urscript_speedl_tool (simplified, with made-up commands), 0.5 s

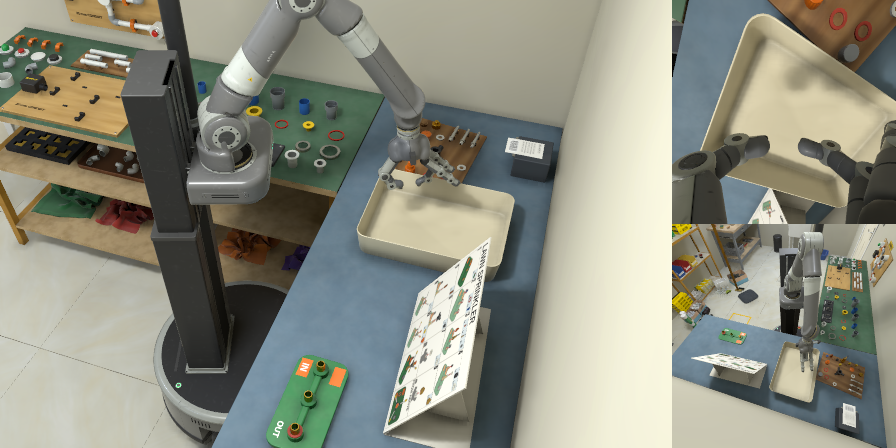R 203 1266 1412, 9 100 -4, 99 -8 12, 33, tips 0 -29 158, 30 125 157, 0 27 161, -30 124 157. Base. Camera 1413, 0 71 70, 100 0 0

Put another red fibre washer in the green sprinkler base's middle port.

speedl(in_tool([0.239, 0.136, 0.047, -0.02, -0.02, -0.32]), a=5)
rq_move(199)
set_thumb([0.000, 0.000, 0.000])
set_index([0.000, 0.000, 0.000])
set_middle([0.000, 0.000, 0.000])
set_ring([0.000, 0.000, 0.000])
set_base([0.000, 0.000, 0.000])
